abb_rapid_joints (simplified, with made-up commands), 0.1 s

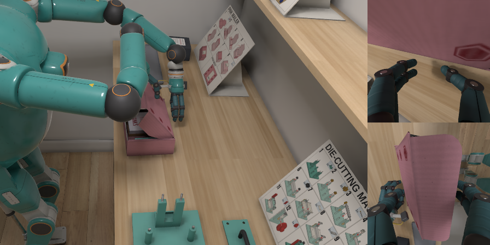R joints 93 44 -63 111 85 -97 -96, 423 -50 999, 14 0 -99, -99 -3 -14, 107, tips 0 -63 146, 12 62 147, -12 61 147. L joints 90 35 -83 65 109 -58 -47, 578 12 869, 3 -42 -91, -3 91 -42, 47, tips 0 33 145, 12 -31 147, -12 -31 147. Torso joints 472. Base. Camera 292 -1074 1723, 22 75 -62, 97 -18 13
T_ROB_R: MoveAbsJ [93.2,43.9,-63.0,111.1,85.4,-96.9,-95.8], v10, fine, tool0;
T_ROB_R: g_MoveTo 107.4;
T_ROB_R: Set_thumb [0.0,-62.8,145.8];
T_ROB_R: Set_index [11.5,61.9,146.9];
T_ROB_R: Set_middle [-11.5,61.5,146.9];
T_ROB_L: MoveAbsJ [90.4,35.4,-82.7,64.5,108.6,-58.2,-47.2], v10, fine, tool0;
T_ROB_L: g_MoveTo 47.4;
T_ROB_L: Set_thumb [0.0,33.1,145.3];
T_ROB_L: Set_index [11.5,-31.4,146.7];
T_ROB_L: Set_middle [-11.5,-31.3,146.7];
Set_torso [471.6];
Set_base [0.0,0.0,0.0];

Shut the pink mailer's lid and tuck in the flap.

T_ROB_R: MoveAbsJ [93.9,44.0,-62.5,110.4,86.3,-97.5,-96.3], v80, fine, tool0;
T_ROB_R: g_MoveTo 107.3;
T_ROB_R: Set_thumb [0.0,-62.8,144.8];
T_ROB_R: Set_index [11.5,61.5,147.1];
T_ROB_R: Set_middle [-11.5,61.9,146.8];
T_ROB_L: g_MoveTo 47.5;
T_ROB_L: Set_thumb [0.0,33.3,145.2];
T_ROB_L: Set_index [11.5,-31.6,146.7];
T_ROB_L: Set_middle [-11.5,-31.7,146.8];
